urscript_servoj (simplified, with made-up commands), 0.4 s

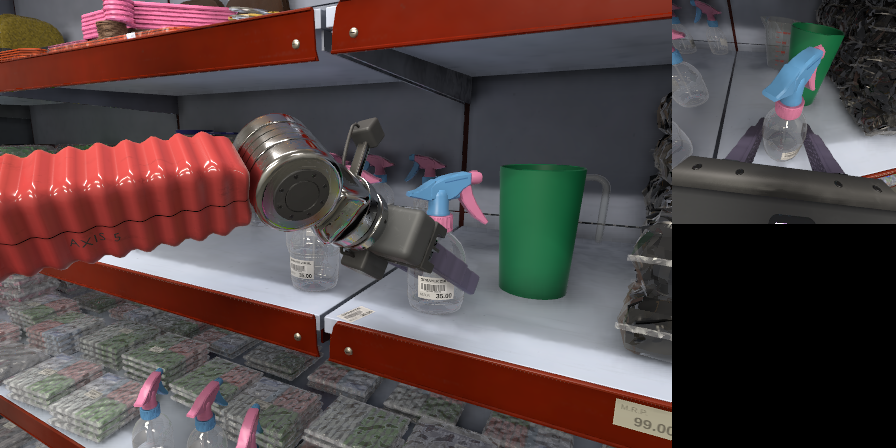R joints 27 -30 113 24 42 -28, 458 -141 49, 84 -13 -52, -15 -99 -1, 65. Camera -36 -372 227, 76 61 -21, 62 -78 -1
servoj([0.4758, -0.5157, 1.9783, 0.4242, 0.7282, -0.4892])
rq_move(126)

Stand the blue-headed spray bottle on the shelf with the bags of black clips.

servoj([0.4672, -0.5168, 1.9941, 0.4074, 0.7157, -0.4699])
rq_move(134)
